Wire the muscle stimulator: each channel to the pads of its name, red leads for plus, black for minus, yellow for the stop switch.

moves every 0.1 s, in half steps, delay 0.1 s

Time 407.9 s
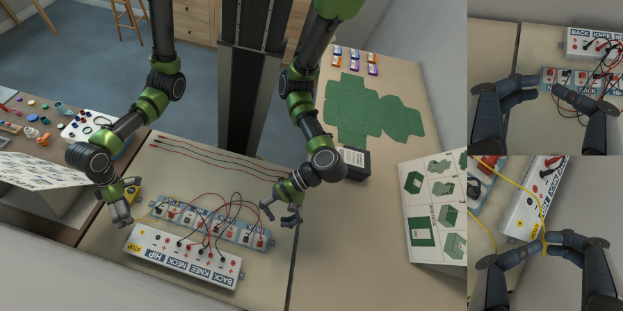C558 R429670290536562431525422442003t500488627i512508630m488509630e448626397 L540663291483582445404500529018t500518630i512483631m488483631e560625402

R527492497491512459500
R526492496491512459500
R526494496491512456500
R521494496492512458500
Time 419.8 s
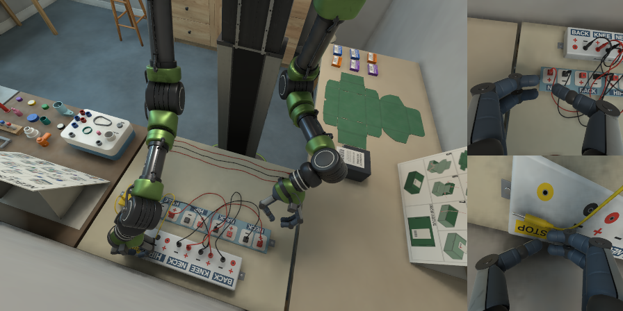C558 R433690273504597475599500516006t500487629i512511631m488511631e453619373 L540664291483582445404500529018t500518630i512483631m488483631e560625403

R511498552t500501500
R506500548
R503492536
R502478518t500499500i500501500m500501500
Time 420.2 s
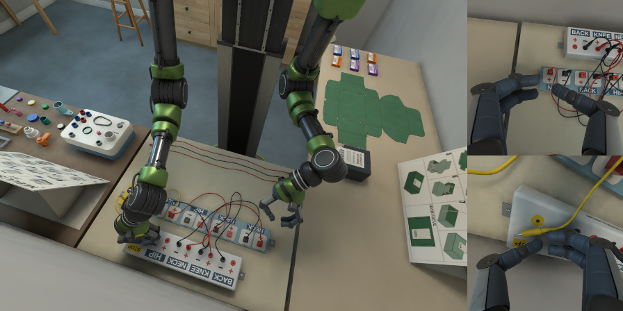C558 R435690281505597475598500519005t500488629i512511631m488511631e454622383 L540663291483582445404500529018t500518630i512483631m488483631e560625403

R499468506500506500500t500494500i500506500m500506500
R499468498503514498500
R498476501505526497500
R499484503508534495500
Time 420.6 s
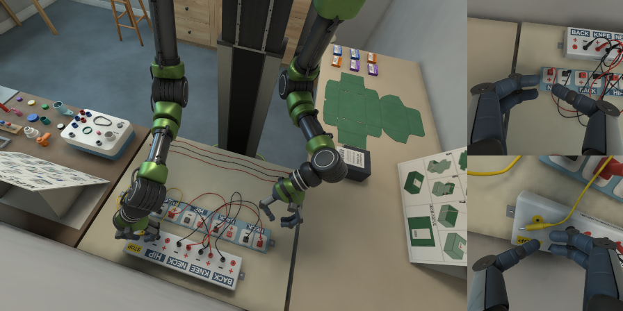C558 R435686282504597475599500516013t500484629i512514630m488515631e454623385 L540664291483582445404500529018t500518630i512483631m488483631e560625402

R499492506510540496500
R497494507511542495500
R497496507510544496500
R497496507510544494500
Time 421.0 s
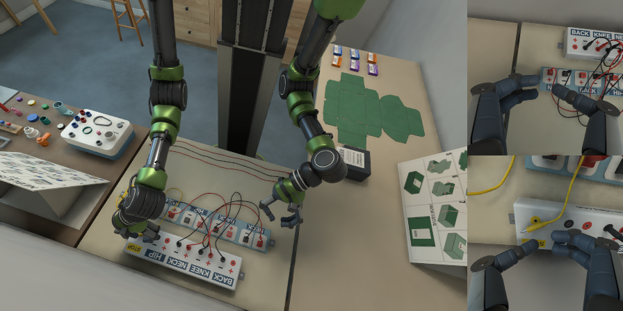C558 R435684283502598480600496491017t500483629i512517631m488517631e454621379 L540664291483582445404500529018t500518630i512483631m488483631e560625402

R498498508510544494500
R497496507511542495500
R498496508511542495500
R497496507510542496500
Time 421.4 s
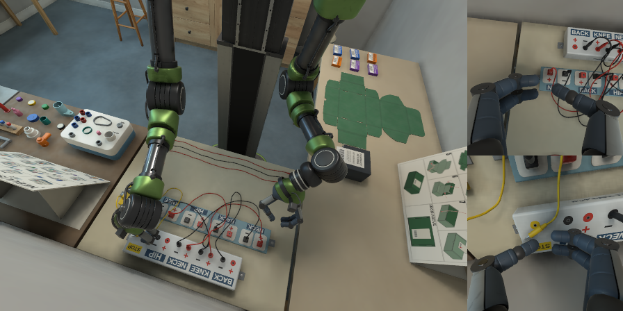C558 R434684284500599486594495465017t500482629i512517631m488517631e454618373 L540664291483582445404500529018t500518630i512483631m488483631e560625402

R497496507510542496500
R498496508510544494500
R497494507510544494500
R497496507510544494500
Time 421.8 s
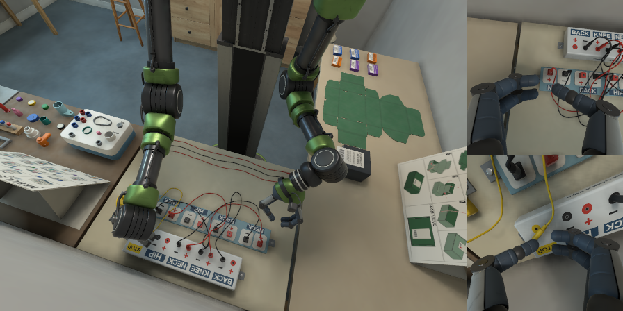C558 R434684285500600491581495442017t500482629i512517631m488517631e453615366 L540664291483582445404500529018t500518630i512483631m488483631e560625403

R497496507510538496500
R499496506510534496500
R499496506507524496500
hold
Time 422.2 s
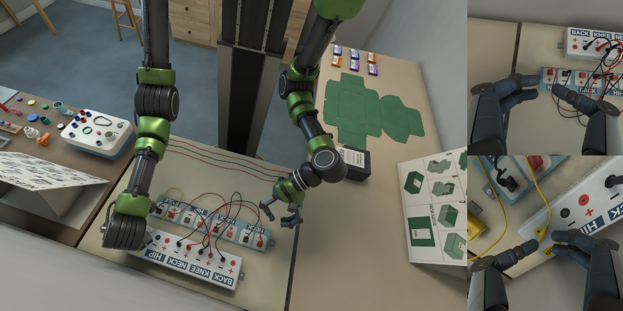C558 R434683286502600497566496425017t500482629i512517631m488517631e451611360 L540664291483582445404500529018t500518630i512483631m488483631e560625403

hold
hold
R499508503501508502500t500496500i500503500m500503500
R500516504502516503500
